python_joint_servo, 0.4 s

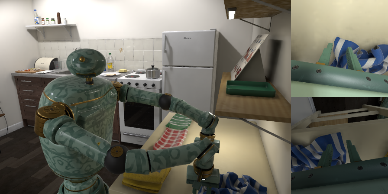R joints 87 11 -65 48 106 -111 -28, 661 -113 815, -2 14 -99, -99 -12 0, 36. L joints 94 14 -86 54 116 -97 -21, 655 101 813, 1 -14 -99, 100 2 1, 36. Torso joints 215. Base. Camera 716 -801 1392, -35 89 -27, 93 36 -2
right.servo_j([1.516, 0.187, -1.131, 0.834, 1.854, -1.932, -0.495])
right.gripper.move(0.036)
left.servo_j([1.646, 0.245, -1.493, 0.934, 2.030, -1.688, -0.360])
left.gripper.move(0.036)
torso.move(0.215)
base.move(0.000, 0.000, 0.000)

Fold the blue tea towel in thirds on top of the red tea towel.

right.servo_j([1.480, 0.147, -1.119, 0.727, 1.786, -1.840, -0.620])
left.servo_j([1.589, 0.201, -1.478, 0.860, 1.986, -1.648, -0.487])
